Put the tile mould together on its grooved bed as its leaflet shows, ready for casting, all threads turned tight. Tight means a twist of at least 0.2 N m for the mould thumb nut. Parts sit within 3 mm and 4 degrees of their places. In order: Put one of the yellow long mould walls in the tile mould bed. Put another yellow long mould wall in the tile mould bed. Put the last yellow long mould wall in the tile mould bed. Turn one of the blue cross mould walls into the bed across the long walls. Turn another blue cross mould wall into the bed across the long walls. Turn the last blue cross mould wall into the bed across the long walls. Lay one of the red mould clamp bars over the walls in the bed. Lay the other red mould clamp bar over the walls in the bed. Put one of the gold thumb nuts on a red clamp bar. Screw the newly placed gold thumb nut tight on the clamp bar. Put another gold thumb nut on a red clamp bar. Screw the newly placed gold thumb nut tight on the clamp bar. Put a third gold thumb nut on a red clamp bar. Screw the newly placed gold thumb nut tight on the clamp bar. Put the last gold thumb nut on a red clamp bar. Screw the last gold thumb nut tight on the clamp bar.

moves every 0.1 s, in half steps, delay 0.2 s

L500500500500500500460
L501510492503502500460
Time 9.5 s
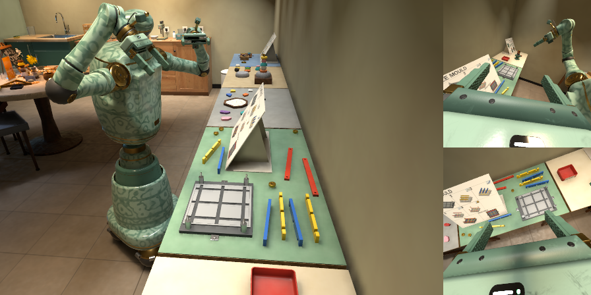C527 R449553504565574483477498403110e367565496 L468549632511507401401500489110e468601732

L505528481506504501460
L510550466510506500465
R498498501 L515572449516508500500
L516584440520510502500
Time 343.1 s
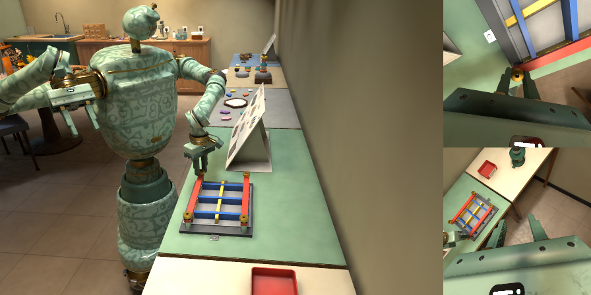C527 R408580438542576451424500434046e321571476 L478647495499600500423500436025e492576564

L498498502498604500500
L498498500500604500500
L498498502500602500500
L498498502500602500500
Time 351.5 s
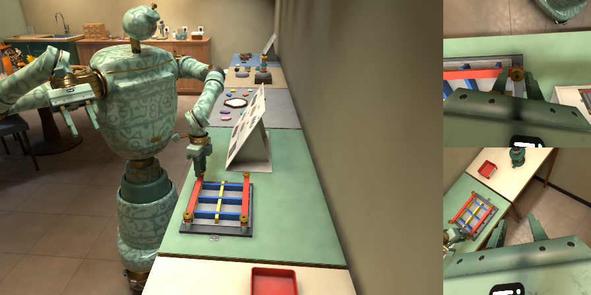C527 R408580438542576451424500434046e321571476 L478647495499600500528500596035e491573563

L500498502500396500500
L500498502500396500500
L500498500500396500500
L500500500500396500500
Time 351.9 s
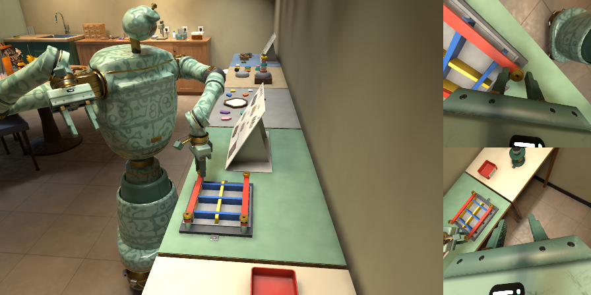C527 R408580438542576451424500434046e321571476 L478647495499600500451499587035e492574563

L498500500500396498500
L498498502500396498500
L498498502500396500500
L500500502500396500500
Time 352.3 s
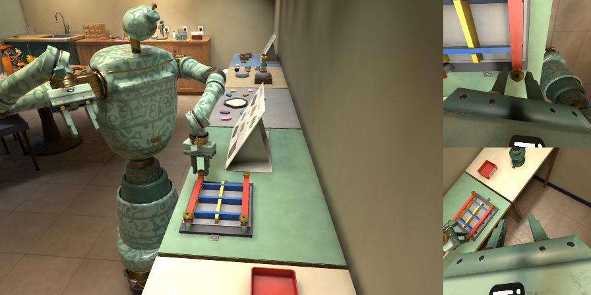C527 R408580438542576451424500434046e321571476 L478647495499600500403499526035e492575564

L500500500500396500500
L500498500500396500500
L500498500500396500500
L498500502500396500500e505514505
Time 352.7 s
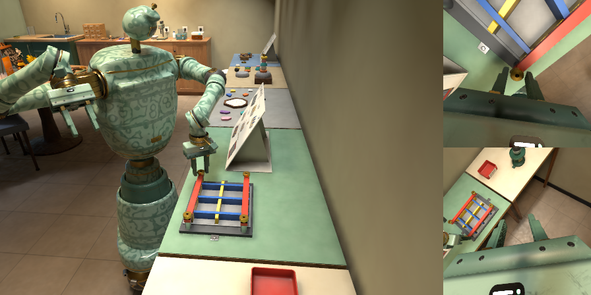C527 R408580438542576451424500434046e321571476 L478647495499600500414500449035e492576564

L500500502500396500500
L500500500500398500500
L500498500500396500500
L498498502500396500500
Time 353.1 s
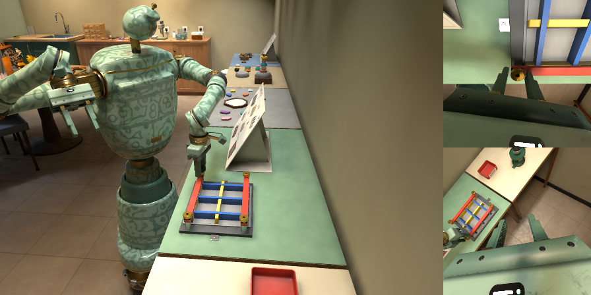C527 R408580438542576451424500434046e321571476 L478647495499600500476500403035e493578565

L500500502502396500500
L500500500502398500500
L498500500500416500500
L500500502500438500500
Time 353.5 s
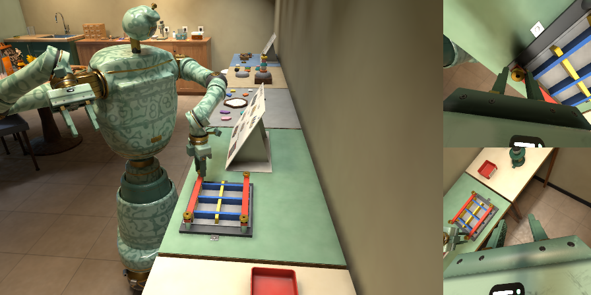C527 R408580438542576451424500434046e321571476 L478647495499600500553500415035e493580565

L500498502500466500500
hold
hold
L500500500500524500465
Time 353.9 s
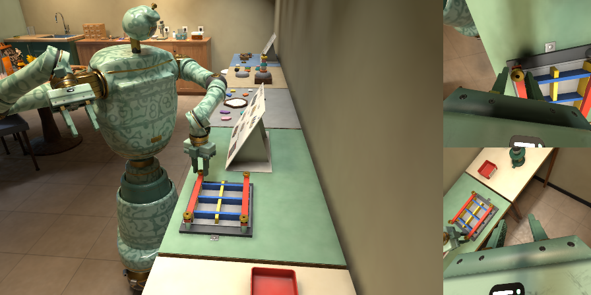C527 R408580438542576451424500434046e321571476 L478647495499600500586501449035e493582565

L500500500500552500500
L500498500500576500500
L498498502500594500500
L498498502500602500500
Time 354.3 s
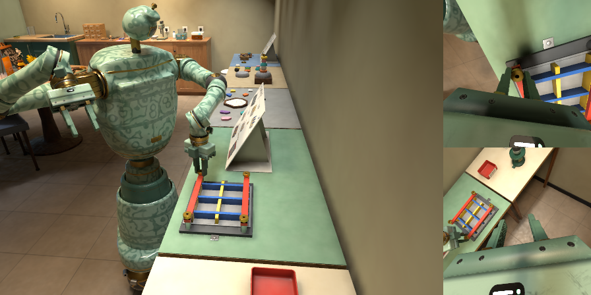C527 R408580438542576451424500434046e321571476 L478647495499600500575501434025e493581565

L498498502500604500500
L498498502500604500500
L498498502500602500500
L498498502500602500500
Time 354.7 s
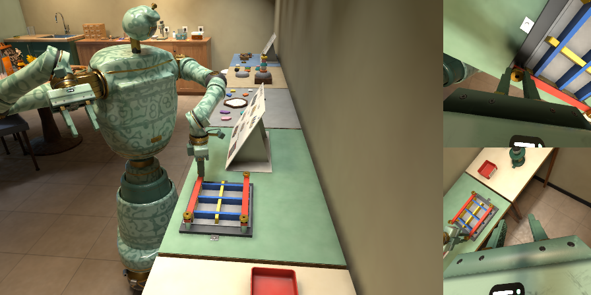C527 R408580438542576451424500434046e321571476 L478647495500600500510500401025e493579564

L498498502500602500500
L498498502500602500500
L498498502500604500500
L498498502500604500500
